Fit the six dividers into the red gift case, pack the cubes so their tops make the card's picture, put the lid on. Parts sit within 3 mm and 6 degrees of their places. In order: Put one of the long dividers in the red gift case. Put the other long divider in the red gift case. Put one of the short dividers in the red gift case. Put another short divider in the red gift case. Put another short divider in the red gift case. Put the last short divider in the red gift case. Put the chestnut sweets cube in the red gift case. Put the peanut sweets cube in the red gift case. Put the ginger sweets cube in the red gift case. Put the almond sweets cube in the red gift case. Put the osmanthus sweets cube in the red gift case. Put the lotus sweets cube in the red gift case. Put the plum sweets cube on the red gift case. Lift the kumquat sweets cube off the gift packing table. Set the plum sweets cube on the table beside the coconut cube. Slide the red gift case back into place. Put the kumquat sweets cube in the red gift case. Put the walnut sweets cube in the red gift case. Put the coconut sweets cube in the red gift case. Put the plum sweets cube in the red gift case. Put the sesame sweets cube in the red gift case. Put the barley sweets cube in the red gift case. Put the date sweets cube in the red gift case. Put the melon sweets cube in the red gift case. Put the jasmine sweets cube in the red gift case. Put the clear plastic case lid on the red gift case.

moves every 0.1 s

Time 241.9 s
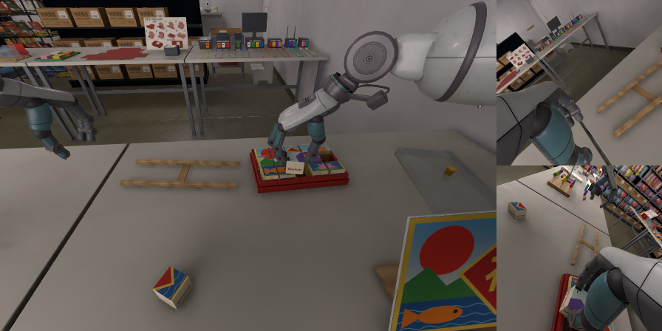C539 R531578355507600503403506522040t522527653i530587655m506588655e649512295 L394570354500600499483499401052t521479653i530406655m505406655e341530226

R527500522501534497500e513508485
R527500523501534497500
R527500523501534497500
R526500523501533497500
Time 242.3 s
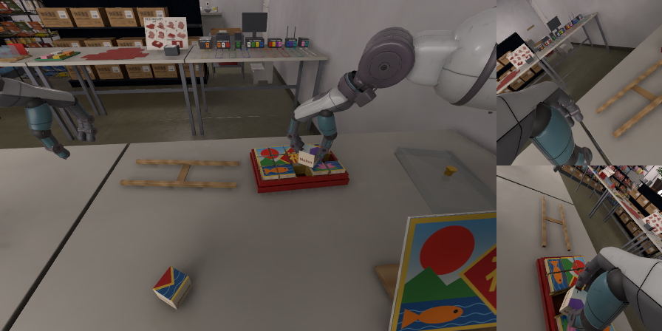C539 R541579362511599499420509560040t522527653i530587655m506588655e654514289 L394570354500600499483499401052t521479653i530406655m505406655e341530226

R526499523501533497500
R527499523501534497500
R527500523501534497500
R527501523501534496500e495493506
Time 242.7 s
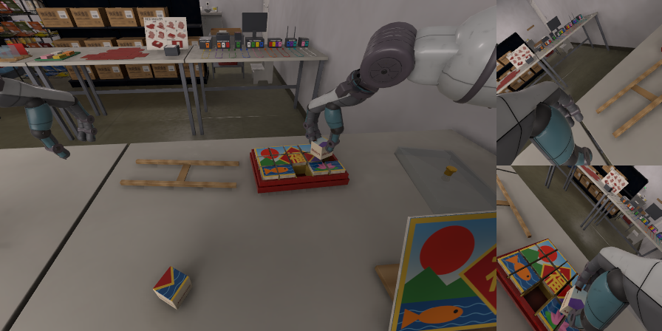C539 R553579372511599494462510592040t522527653i530587655m506588655e654513289 L394570354500600499483499401052t521479653i530406655m505406655e341530226

R526504522501532496500
R519511515501522497500
R510517508501511498500
R503514502500504498500
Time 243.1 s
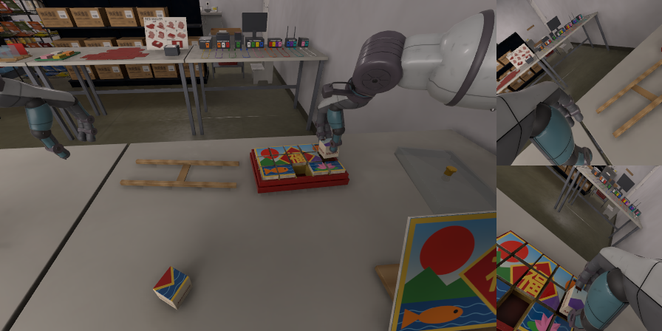C539 R560583378511599491488510599040t522527653i530587655m506588655e652512291 L394570354500600499483499401052t521479653i530406655m505406655e341530226

hold
hold
hold
hold
R501501500
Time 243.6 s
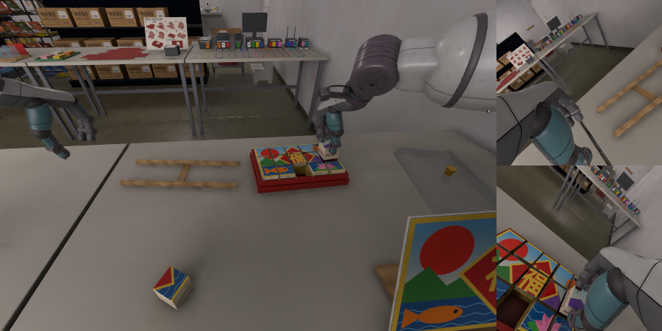C539 R560584378512599491489511599040t522527653i530587655m506588655e651511292 L394570354500600499483499401052t521479653i530406655m505406655e341530226

R501503499500499500500
R501504499
R500505499
R499504501
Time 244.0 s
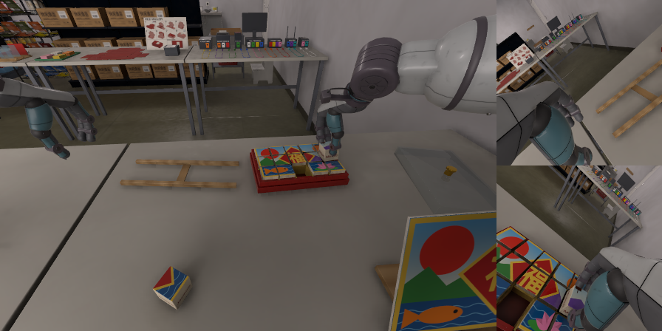C539 R560585377512599491488510599040t522527653i530587655m506588655e651512292 L394570354500600499483499401052t521479653i530406655m505406655e341530226

R497503502
R498502502
R499503501501499501500
R502504499502499502500
